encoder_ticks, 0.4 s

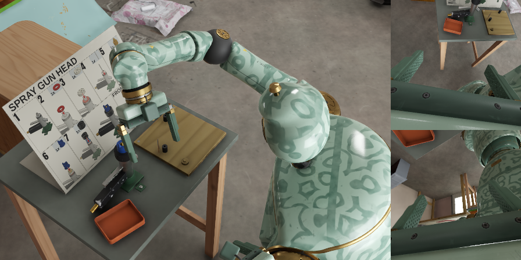R joints 127 19 -80 78 -86 120 66, 490 -12 253, -37 37 -85, -61 -79 -7, 110. L joints 78 80 31 142 -88 126 -4, 276 272 317, 61 -45 -65, -59 -80 -1, 110. Torso joints 156. Base. Camera 213 651 1125, 17 -64 -75, -96 -27 1
3489,2266,1135,2939,1067,3408,2799,110,2933,2960,2397,3658,1052,3487,2002,110,156,0,0,2048

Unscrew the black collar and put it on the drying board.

3643,2203,901,2830,1047,3400,3164,110,2933,2958,2397,3659,1051,3489,2002,110,156,0,0,2048
